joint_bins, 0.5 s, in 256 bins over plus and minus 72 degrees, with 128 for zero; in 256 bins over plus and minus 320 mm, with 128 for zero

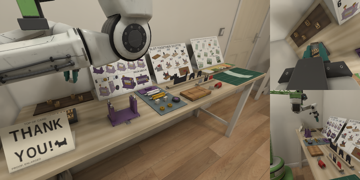R joints -85 82 80 131 -70 -94 -10, 687 145 188, 35 14 -93, -48 -82 -30, 28. Torso joints 409. Base. Camera 9 172 414, 76 -46 -46, -54 -84 -4

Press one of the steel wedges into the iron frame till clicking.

97 140 141 115 122 145 227 54 126 128 128 128
